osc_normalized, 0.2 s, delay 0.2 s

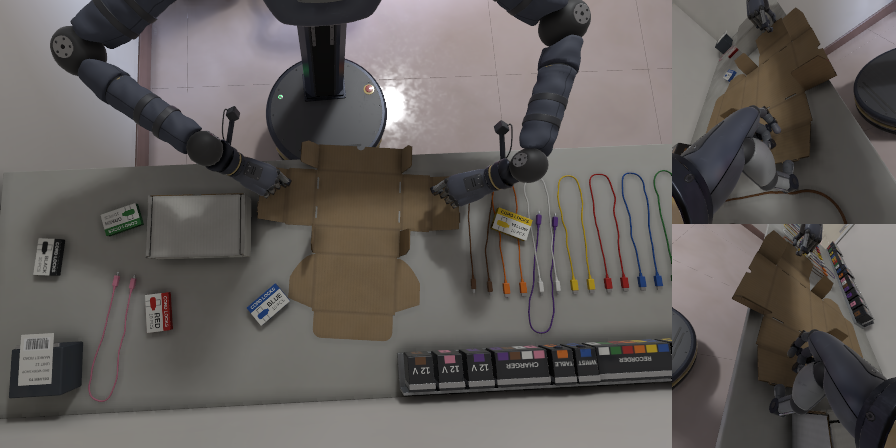R 448 -184 832, 0 -1 -100, 40 92 -1, 30, tips 16 16 107, 16 78 108, 6 43 75, -10 40 66, -21 39 59. L 518 289 833, 0 1 -100, -12 99 1, 29, tips 16 -16 107, 16 -78 107, 7 -43 74, -10 -40 66, -21 -39 59. Base. Camera 712 -42 1778, -14 2 -99, 9 100 1

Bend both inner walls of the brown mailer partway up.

[0.021, 0.112, 0.102, 0.061, -0.024, 0.005, 0.49, 0.000, 0.000, 0.000, 0.000, 0.000, 0.000, 0.000, 0.000, 0.000, 0.000, 0.000, 0.000, 0.000, 0.000, 0.000, -0.019, -0.111, 0.100, -0.052, 0.001, -0.001, 0.48, 0.000, 0.000, 0.000, 0.000, 0.000, 0.000, 0.000, 0.000, 0.000, 0.000, 0.000, 0.000, 0.000, 0.000, 0.000, 0.000, 0.000, 0.000]
